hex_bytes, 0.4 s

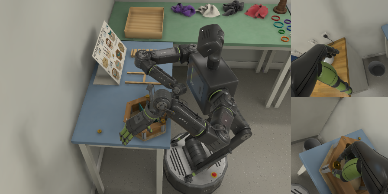R 63 1242 928, 0 100 0, -91 0 -41, 12, tips 16 27 125, 16 63 126, 7 45 69, -10 42 62, -22 41 56. L -64 920 618, 1 100 0, 97 -1 26, 96, tips 15 12 123, 21 -106 124, 4 -106 125, -13 -107 122, -28 -104 102. Base. Camera 2207, -2 75 67, 100 3 0

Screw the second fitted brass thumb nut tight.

800800800800800800D387717E7808875821800800800800800800800800800800800800800800800800000800800800800800800800800800800800800800800800800800800
